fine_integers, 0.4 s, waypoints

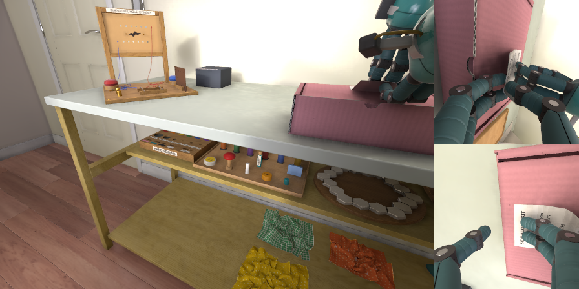R 703 -158 881, 27 6 -96, -96 13 -26, 42, tips 0 -31 146, 12 27 146, -12 30 147. L 594 -148 886, 86 -8 -51, 51 3 86, 0, tips 0 7 143, 12 -8 145, -12 -3 144. Base. Head 17 25. Camera 182 27 936, 86 26 -43, 29 -96 0
70307,-15777,88099,-19154,21567,-1984,4244,0,-3102,14558,1151,2722,14566,-1152,2981,14665,59405,-14768,88551,15834,15550,8221,0,0,694,14320,1151,-799,14548,-1151,-338,14372,0,0,0,2958,4446

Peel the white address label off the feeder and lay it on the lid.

70349,-15780,87687,-19141,21454,-1911,4553,0,-3059,14591,1152,3529,14869,-1152,2973,14677,59472,-14760,88812,15806,15527,8242,1829,0,1779,14465,1152,-1655,14650,-1151,-2062,14713,51,-11,0,2936,4446
